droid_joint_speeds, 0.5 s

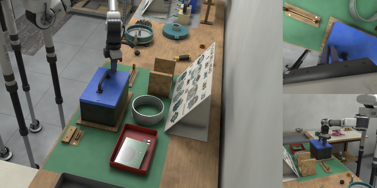R joints -70 104 91 128 79 81 -104, 615 32 155, 0 0 -100, 73 -69 0, 8. Torso joints 641. Base. Camera 1191 -964 967, -30 71 -64, 90 44 7

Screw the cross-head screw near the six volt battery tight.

[0.00, -0.12, -0.05, 0.00, 0.06, 0.12, 1.94, 1.00, 0.000, 0.000, 0.000, 0.000]
